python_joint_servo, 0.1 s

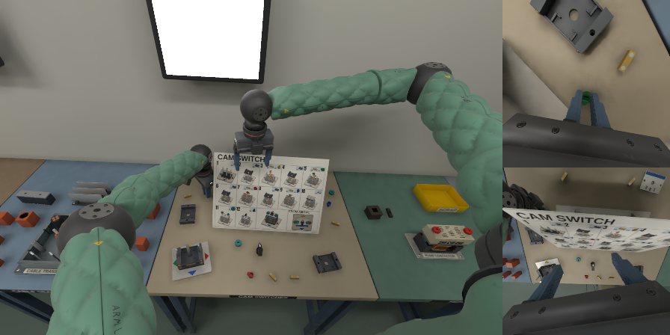R joints 91 62 -97 122 -93 85 -90, 649 -299 1172, 0 0 -100, -50 -87 0, 90. L joints 77 -6 -110 52 -86 70 -39, 848 -236 898, -7 1 -100, 99 -13 -7, 16. Torso joints 886. Base. Camera 274 112 1681, 49 -54 -69, -70 -71 5
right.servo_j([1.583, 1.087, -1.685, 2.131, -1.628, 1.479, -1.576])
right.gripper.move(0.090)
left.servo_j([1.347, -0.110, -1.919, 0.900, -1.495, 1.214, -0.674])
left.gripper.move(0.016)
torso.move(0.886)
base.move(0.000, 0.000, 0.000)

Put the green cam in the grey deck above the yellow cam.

left.servo_j([1.363, -0.102, -1.913, 0.919, -1.489, 1.226, -0.650])
left.gripper.move(0.011)
